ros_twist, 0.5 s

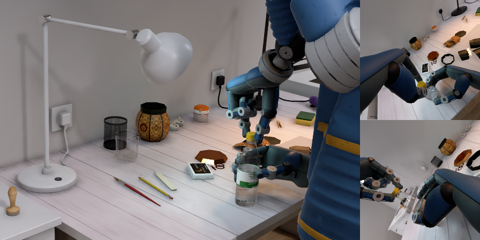R 439 -72 857, 9 100 1, 100 -10 1, 54, tips 27 35 198, 37 114 199, 7 115 200, -21 113 194. L 442 -57 971, 0 0 -100, -97 25 0, 10, tips 31 -50 198, 29 -100 200, 11 -72 101, -19 -69 90. Camera -443 1267 1528, 62 -71 -32, -74 -67 6

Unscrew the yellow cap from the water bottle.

right_twist: {linear: {x: 0.000, y: 0.000, z: 0.000}, angular: {x: 0.00, y: 0.00, z: 0.00}}
right_gripper: {position: 0.039}
right_thumb: {thumb_x: 0.000, thumb_y: 0.000, thumb_z: 0.000}
right_index: {index_x: 0.000, index_y: 0.000, index_z: 0.000}
right_middle: {middle_x: 0.000, middle_y: 0.000, middle_z: 0.000}
right_ring: {ring_x: 0.000, ring_y: 0.000, ring_z: 0.000}
left_twist: {linear: {x: 0.001, y: -0.001, z: -0.001}, angular: {x: 0.00, y: -0.01, z: 1.41}}
left_gripper: {position: 0.000}
left_thumb: {thumb_x: -0.002, thumb_y: 0.000, thumb_z: 0.002}
left_index: {index_x: 0.000, index_y: 0.000, index_z: 0.000}
left_middle: {middle_x: 0.000, middle_y: 0.000, middle_z: 0.000}
left_ring: {ring_x: 0.000, ring_y: 0.000, ring_z: 0.000}
